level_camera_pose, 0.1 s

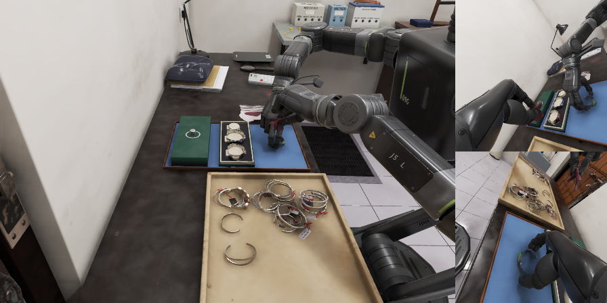R 170 514 856, 0 100 1, -35 1 -94, 63, tips 15 9 125, 24 86 126, 6 86 125, -10 40 66, -21 39 60. L 139 346 668, -33 82 47, 47 58 -67, 0, tips 15 -38 125, 16 -54 126, 6 -45 63, -10 -43 56, -22 -42 51. Base. Camera 543, 1 55 83, 100 -2 0
R543629464500600501465501406063t500500500i500500500m500500500r500500500l500500500 L535586417467582547547558433000t500500500i500500500m500500500r500500500l500500500 B500500500

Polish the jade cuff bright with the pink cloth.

R542629464500600501465501406063t500501500i500498500m500498500 L535587417467582547547557433000t501479492i504521491
